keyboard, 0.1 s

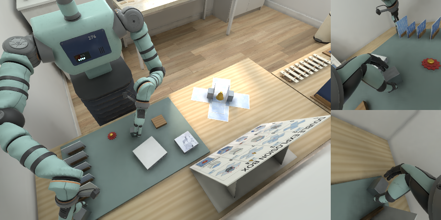R -350 684 60, -1 99 13, -42 11 -90, 55, tips 13 6 104, 18 73 105, 3 74 106. L -185 686 404, -36 93 -9, -16 3 99, 46, tips 13 -10 104, 18 -68 105, 4 -69 105. Base. Camera 740, -5 80 60, 100 7 0

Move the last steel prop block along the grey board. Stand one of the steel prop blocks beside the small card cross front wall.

R> f5 w1 L> a2 f4 s1
